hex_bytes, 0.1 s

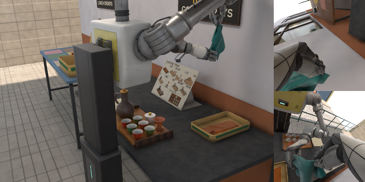R 441 203 1548, 1 100 0, -96 1 28, 0, tips 17 40 136, 27 53 135, 8 54 136, -11 47 60. L 426 396 1514, 84 34 42, -45 0 89, 0, tips 17 -44 135, 25 -54 136, 7 -52 136, -11 -51 131. Base. Camera 828, -1 36 93, 100 4 0

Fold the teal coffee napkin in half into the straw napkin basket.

800800800800800800FFF800800800800800800800800800800800800800800800800800800FFF800800800800800800800800800800800800800800800
